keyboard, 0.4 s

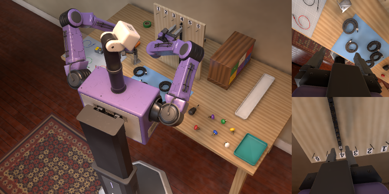R 100 1213 1439, 63 0 78, -78 0 63, 32. L -202 1404 1409, 0 100 0, 97 0 -25, 94. Base. Camera 1597, -5 78 62, 100 7 0

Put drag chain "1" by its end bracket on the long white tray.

R> d11 w15
